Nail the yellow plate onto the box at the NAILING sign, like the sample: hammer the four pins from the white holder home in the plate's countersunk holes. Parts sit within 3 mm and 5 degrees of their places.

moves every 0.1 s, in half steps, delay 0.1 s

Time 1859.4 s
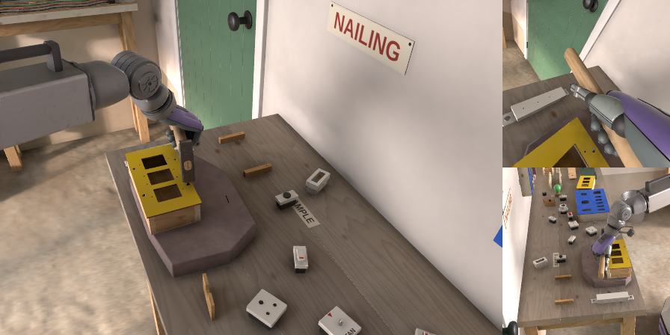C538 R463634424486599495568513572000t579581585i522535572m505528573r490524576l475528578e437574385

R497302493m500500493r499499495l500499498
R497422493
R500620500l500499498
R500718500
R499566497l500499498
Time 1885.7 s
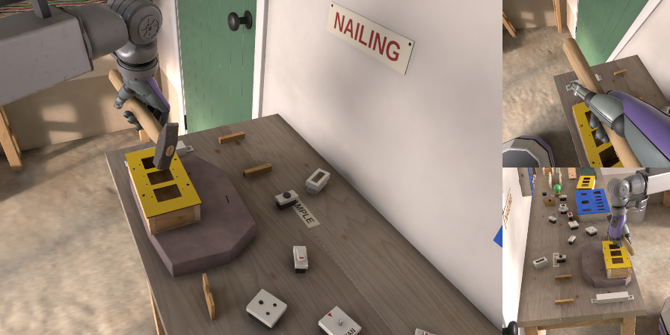C538 R442609407462584461536552577000t579583582i522542578m505536582r489540588l471549587e439554385

R452484471509470475500
R453484469511470476500
R452484471511470476500
R457486471510472478500
R465488477505478482500
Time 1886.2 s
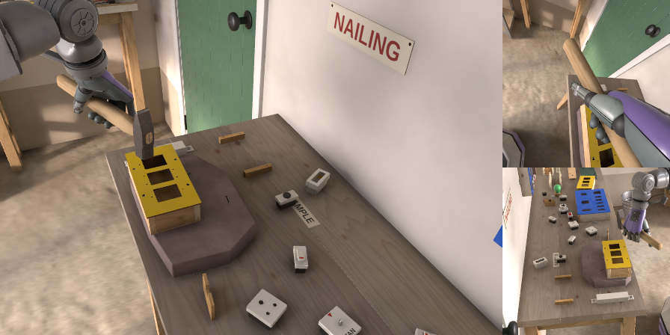C538 R432606401490593464523538590000t579583582i522542578m505536582r489540588l471549587e420552374

R477490485503486488500
hold
hold
R501496498m500499495
hold
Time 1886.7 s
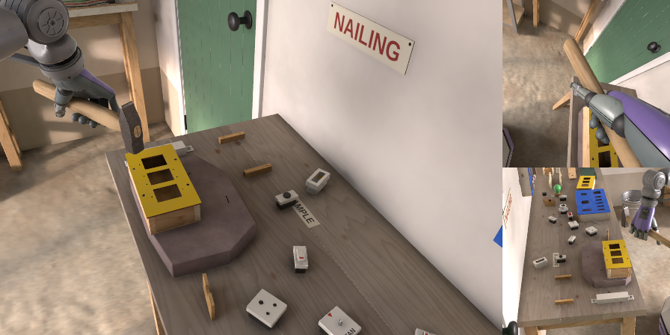C538 R428605398500594465518534592000t579584582i522542578m505536582r489540588l471549587e412551369

hold
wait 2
R502498501502498497500
R504500505504498498500
R504500505
R502518501
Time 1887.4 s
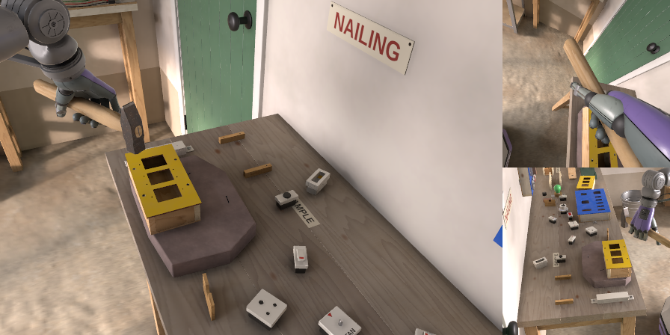C538 R428605399500594467517533593000t579584582i522542578m505536581r489540587l471549586e412551369

R501618498
R501722498
R499628497m500499495r500498496l501499499
R499408497
R498288496m500499495r500498496l500499499
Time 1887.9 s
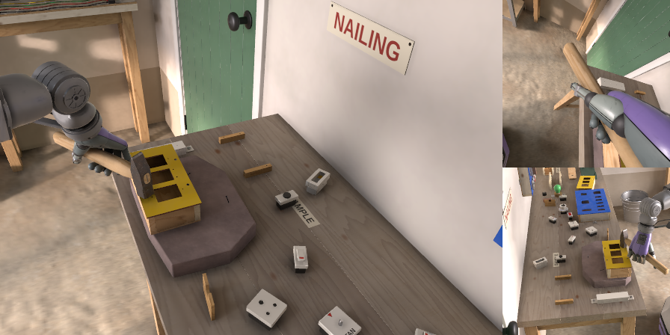C538 R429634400500594466517534593000t577584583i522542578m505535580r489539585l471548586e413574370

R497352493r500498495l500499499
R498506496l500499499
R501662498l500499499
R501710498r500498496l500499499
R501544498l500499499
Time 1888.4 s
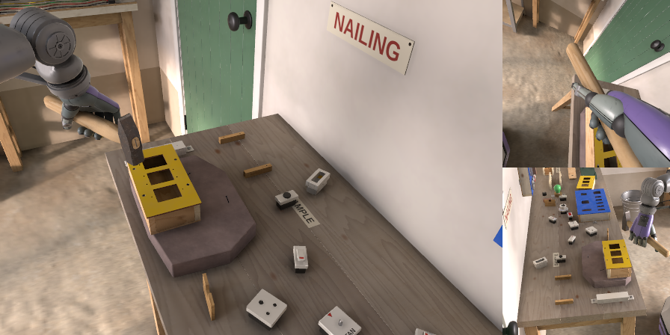C538 R429619399500594467517533593000t577585583i522542578m505535580r489538584l472547584e413562369

R501334498l500499499
R498298496m500499494r500498495l500499499
R497392493l500499499
Rl501499499
R501496498l500499498
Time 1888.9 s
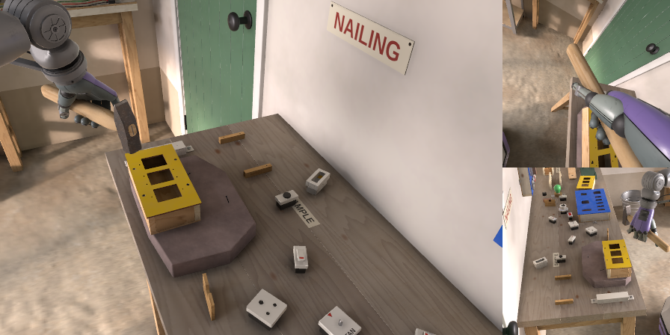C538 R428606399500595468517532593000t577585583i522542578m505534580r489537584l472545583e412552369

hold
Rl500499498
hold
Rl500499498
hold
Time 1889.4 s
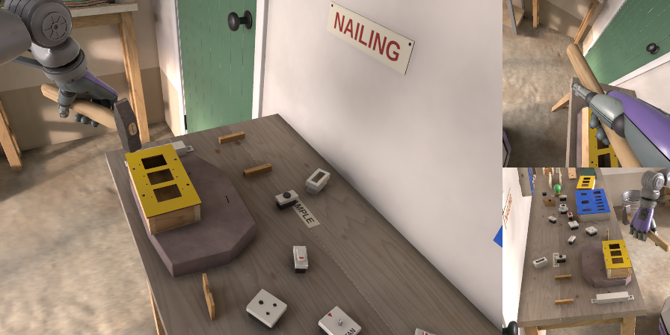C538 R429606399500594467517532593000t577585583i522542578m505534580r489537584l472544581e413552369

hold
R500496500502496504500
R499498502504490508500
R501500503508488510500
R501500503506488509500
R500498500504492505500
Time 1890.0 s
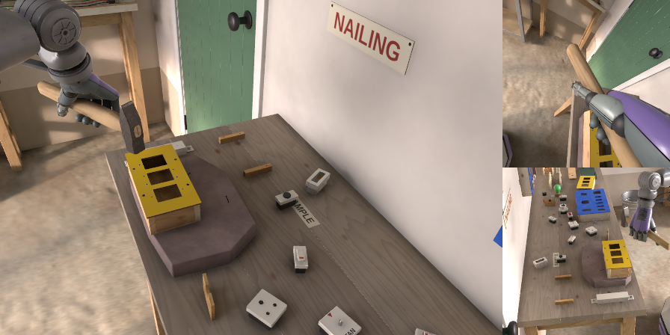C538 R429607400496596471510530595000t577585583i522542578m505534580r489537584l472544580e415552368

R498516499
R501614498
R501720498
R501626496m500499495l500499498
R499408497501500498500
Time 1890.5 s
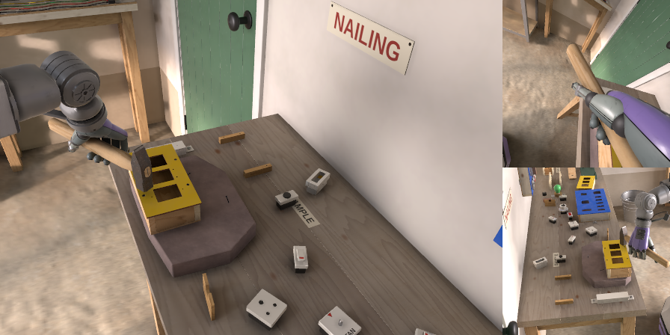C538 R428634400494595471506530595000t577585584i522542578m505534578r489537583l472544580e418570369

R498288496m500499495r500499496
R497350493l500499498
R499506497
R503662499
R501712498l500499498
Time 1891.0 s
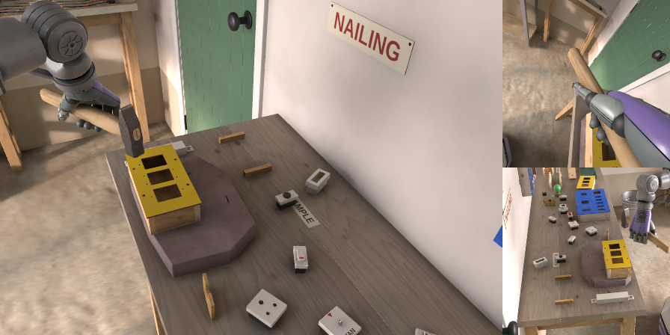C538 R428613400495596472506528596000t576586582i522542578m506534578r489537581l472542577e417555368

R499544497
R501332498
R498298496m500499493r500498495l500499498
R496394495
hold
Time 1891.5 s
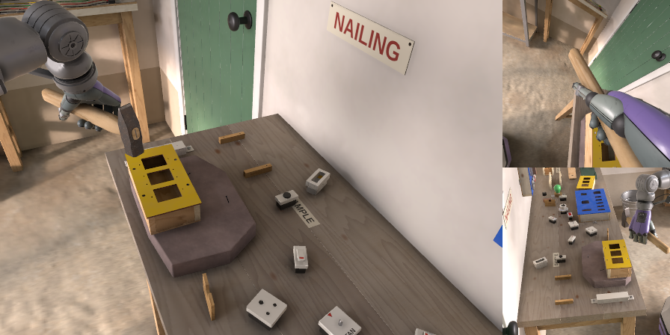C538 R428607400495596472506528596000t576586582i522542578m506533578r489536581l472541575e417555368

Rl500499498
hold
hold
hold
R500496500502496501500l500499498
R500498500507492504500
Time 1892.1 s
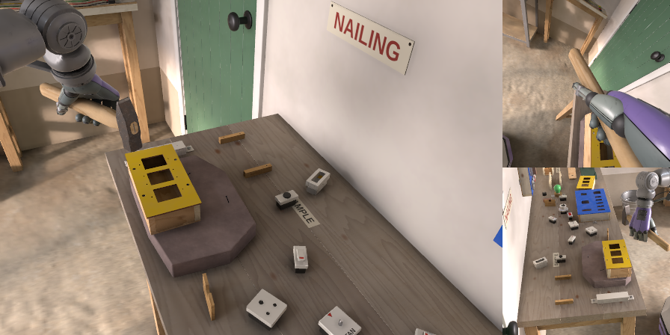C538 R428607400494596472506528596000t576586582i522542578m506533578r489536581l472541573e417553368

R501498503510492507500i500499496
R499498502510492507500
R499498502
R499518497
R501618498
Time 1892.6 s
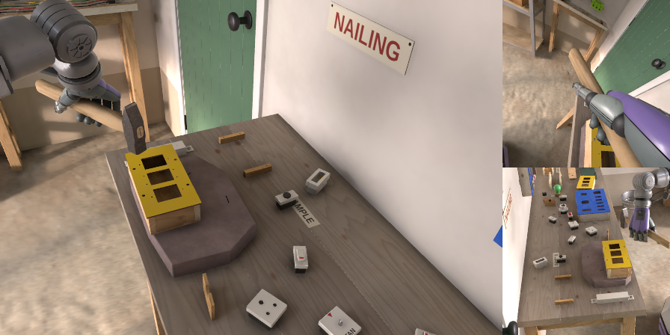C538 R428607402490597478499522598000t576586582i522541578m506533578r489536581l472540572e420554366

R501722498l500499498
R499626497r500499496
R499396497
R499288494501500498500m499499495r500499496l500499498
R497360493
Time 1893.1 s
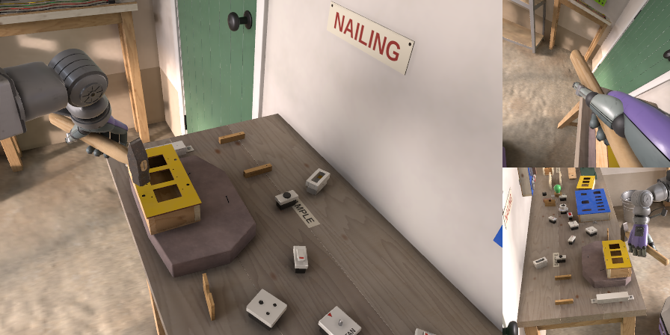C538 R428618402491597478499522598000t576587582i522541578m506533578r489536580l472539571e421568367

R499524497
R500684500
R501692498i500499496m500500494l500500498
R499494497
R501310498
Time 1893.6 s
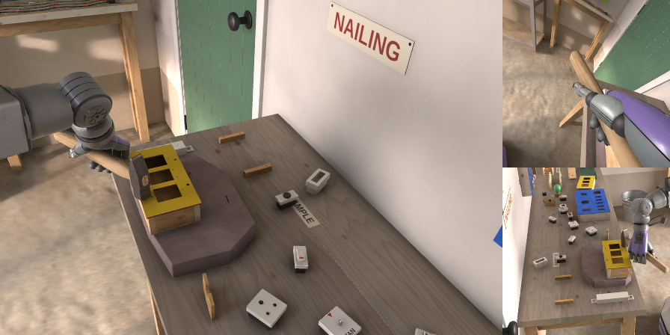C538 R428635402490597477498523597000t576586582i522541577m505532576r489535578l472538570e421576367

R499314494
R499418494
R499488497
hold
hold
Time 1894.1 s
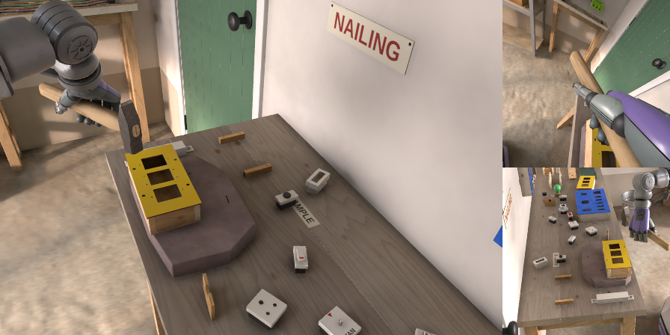C538 R428608401490597478499522597000t576587582i522541577m506532577r489535579l472538570e420555366

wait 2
R500496500504496498500
R501498503507494500500
R501498503512492500500
R501498503511494502500
R499498502507496500500
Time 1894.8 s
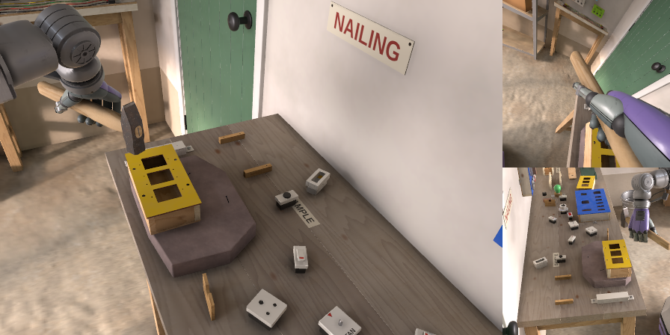C538 R428608402490598482495518598000t576587582i522541577m506532577r489535579l472538570e422556365

R500516500
R499616497
R499720497
R499622497
R501398498
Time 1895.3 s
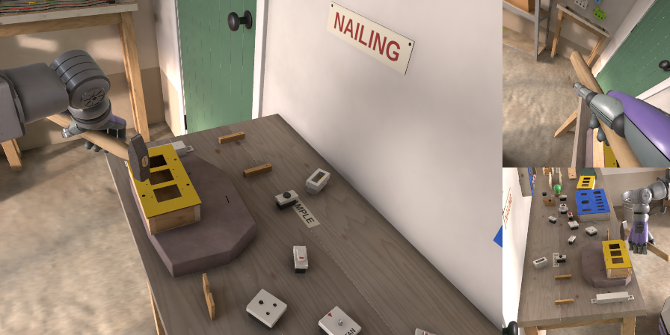C538 R428629403489598485493514599000t576587582i522541577m506532577r489535578l472538570e422573365

R498290496m500500495r500499496l500499498
R497360493
R499526497
R503682499
R501692498i500499496l500500498
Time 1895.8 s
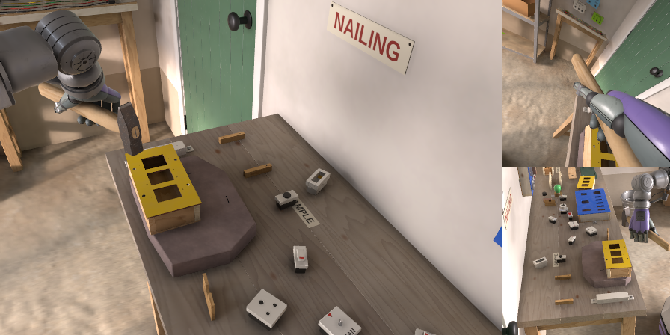C538 R428611403490598485493514599000t575587582i522540577m506532576r489534575l472537569e422559364

R499496497r500499496
R499312497
R497316493499500497500r500499495
R497418493l500500498
hold
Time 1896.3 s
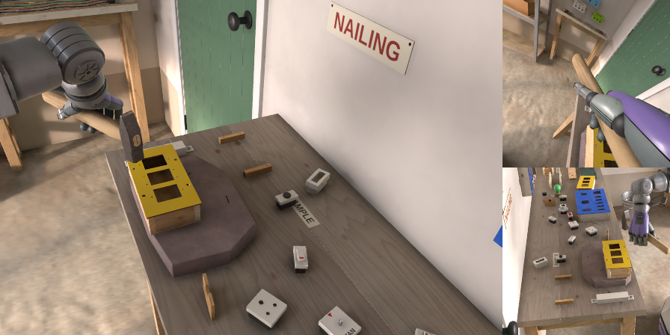C538 R428609403490598485493514599000t575588582i522540577m506532576r489534574l472537568e422557364

R500496500
Rl500500498
hold
hold
R501496498503496499500l500500498
R502498501504492501500
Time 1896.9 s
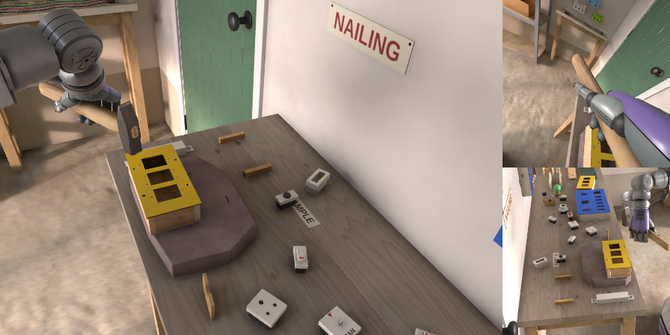C538 R428608403489598485493515599000t575588582i522540577m506532576r489534575l473536568e422556364

R502498501506492502500
R501498503506492502500l500500498
R500496500504494501500
R500516500
R501622498l500500498
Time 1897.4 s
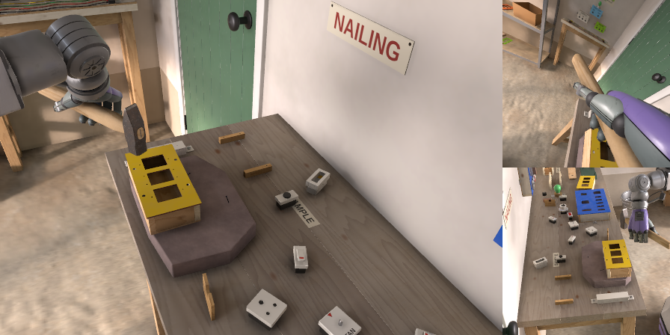C538 R428608404488599489487509599000t575588582i522540577m506532576r489534575l473536567e424558364

R499724497
R498608496
R499378497r500499496l500500498
R498504496500500500500i500499496m499500495r500500496l500499498
hold
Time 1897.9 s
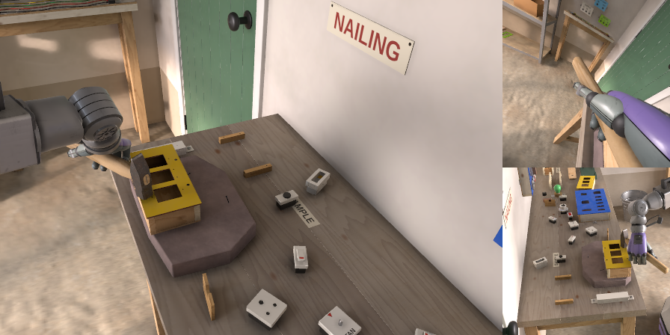C538 R428635404488599489486509599000t575588582i522540576m506532575r489534572l473536567e425579364

hold
Rr500500496l500500498
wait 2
R499486497r500500496l499500498
R499472497
R501448498
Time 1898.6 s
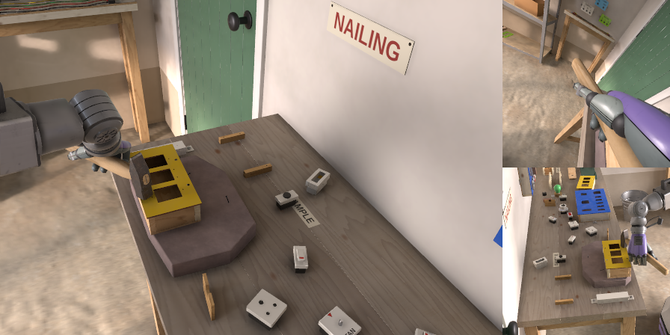C538 R428636404488599489486509599000t575587582i522539576m505532574r489533570l473534565e425580364

R501428498l500500498
R501414498
R499414497
R499430497l500500498
R499454497
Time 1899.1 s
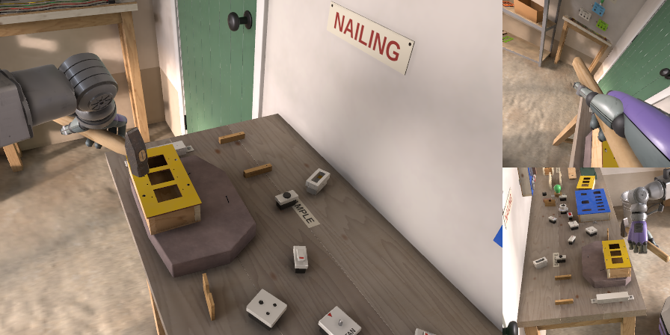C538 R428619404487599490486509599000t575588582i522539576m505532574r489533571l473534564e425567364

R501476498
Rl500500498
hold
R499498497
Rl500500498
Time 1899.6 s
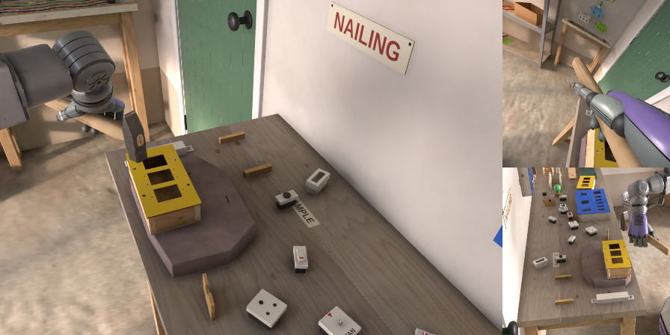C538 R428613404487599489486509599000t575588582i522539576m505532575r489533571l473533563e425562364

hold
hold
Rl500500498
R499498497
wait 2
Rl500500498
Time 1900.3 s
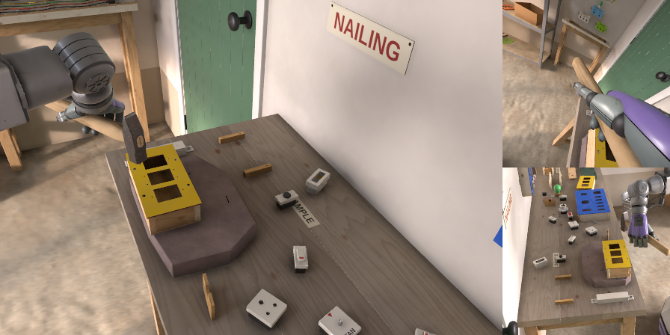C538 R428614404487599489486509599000t575588582i522539576m505532575r489533571l473532562e425562364

hold
R504494501497504501500
R511492505493508503500
R521490512487516506500
R531488518482522510500
R536488521480528513500
R538488523477528513500
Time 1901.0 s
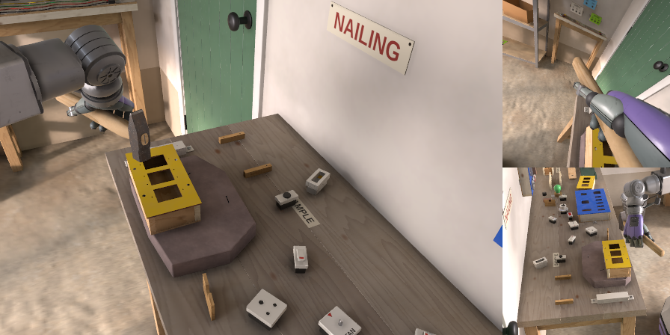C538 R432613406480597484495515599000t575588582i522539576m505532575r489533571l474532561e429561368

R538488523477530513500
R538488523478528512500
R539486521480528513500
R539488521480528513500
R540490519480530513500
